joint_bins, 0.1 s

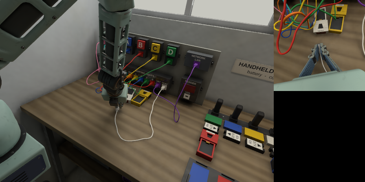R joints 44 42 31 133 -24 -15 -27, 499 -9 838, 51 27 -82, 47 -88 0, 7. Torso joints 365. Base. Camera -11 -394 1307, 75 42 -52, 53 -84 8

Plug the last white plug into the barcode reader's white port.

129 127 128 130 128 127 128 54 128 128 128 128
